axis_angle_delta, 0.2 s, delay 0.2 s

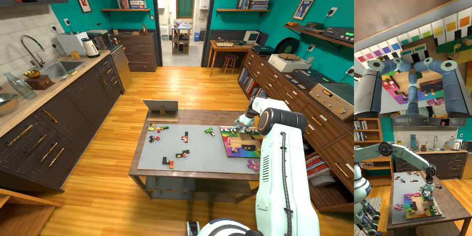R 619 -249 865, -1 1 -100, -77 -64 0, 7, tips 0 -12 132, 10 5 132, -10 6 132. Base. Camera 51 212 1563, 70 2 -72, 3 -100 0

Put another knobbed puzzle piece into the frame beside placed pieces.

position: 0.1 0.1 -1.3; rotation: -0.59 -0.77 0.24 0.6; gripper: 0.0; thumb: 0.0 1.0 -0.7; index: -1.4 -0.8 -1.2; middle: 1.4 -0.9 -1.2
base: 0.0 0.0 0.0
